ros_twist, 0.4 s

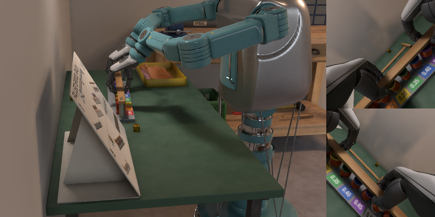R 565 -141 74, 2 0 -100, 100 5 2, 21, tips 15 28 124, 21 64 125, 4 63 125. L 571 36 73, 2 0 -100, -99 12 -2, 21, tips 16 -28 124, 21 -65 125, 5 -64 125. Base. Camera 691 1512 535, -18 -92 -34, -98 18 3

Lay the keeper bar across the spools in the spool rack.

right_twist: {linear: {x: 0.000, y: 0.000, z: -0.006}, angular: {x: 0.00, y: 0.00, z: 0.00}}
right_gripper: {position: 0.020}
right_thumb: {thumb_x: -0.003, thumb_y: -0.043, thumb_z: 0.012}
right_index: {index_x: 0.001, index_y: 0.024, index_z: 0.007}
right_middle: {middle_x: -0.001, middle_y: 0.016, middle_z: 0.007}
left_twist: {linear: {x: 0.000, y: 0.000, z: -0.009}, angular: {x: 0.00, y: 0.00, z: 0.00}}
left_gripper: {position: 0.020}
left_thumb: {thumb_x: -0.001, thumb_y: 0.043, thumb_z: 0.012}
left_index: {index_x: 0.001, index_y: -0.024, index_z: 0.008}
left_middle: {middle_x: 0.000, middle_y: -0.017, middle_z: 0.007}
cmd_vel: {linear: {x: 0.000, y: 0.000}, angular: {z: 0.000}}
